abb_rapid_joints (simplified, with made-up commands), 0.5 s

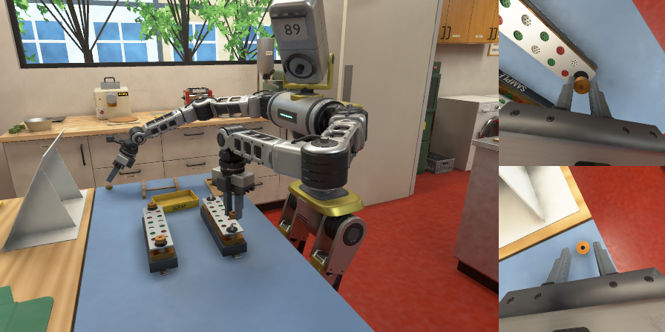R joints 85 49 -109 50 -91 36 23, 648 -490 53, 57 -15 -81, -25 -97 0, 39. L joints 86 46 -88 124 -94 90 105, 351 144 114, 0 -1 -100, -46 89 -1, 25. Torso joints 435. Base. Camera 629 908 513, -37 -87 -31, -92 40 -1
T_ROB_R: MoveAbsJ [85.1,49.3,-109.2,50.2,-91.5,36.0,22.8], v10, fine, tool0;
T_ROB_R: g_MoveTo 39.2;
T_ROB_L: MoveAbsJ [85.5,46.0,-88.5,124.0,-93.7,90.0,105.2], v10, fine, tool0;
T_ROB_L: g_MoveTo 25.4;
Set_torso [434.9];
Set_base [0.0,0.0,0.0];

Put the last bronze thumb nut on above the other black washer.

T_ROB_R: MoveAbsJ [78.6,44.2,-106.3,40.4,-86.7,32.8,16.3], v80, fine, tool0;
T_ROB_L: MoveAbsJ [82.9,45.6,-90.3,121.9,-97.2,88.1,104.3], v50, fine, tool0;
T_ROB_L: g_MoveTo 0.0;
